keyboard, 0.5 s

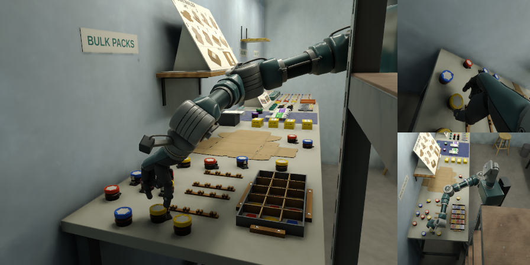R -106 311 641, -2 100 2, -73 -2 68, 30, tips 15 16 125, 15 78 126, 6 44 74, -10 40 66, -21 39 60. Base. Camera 367, -1 23 97, 100 3 0

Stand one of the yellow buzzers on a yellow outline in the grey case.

> a1 f17
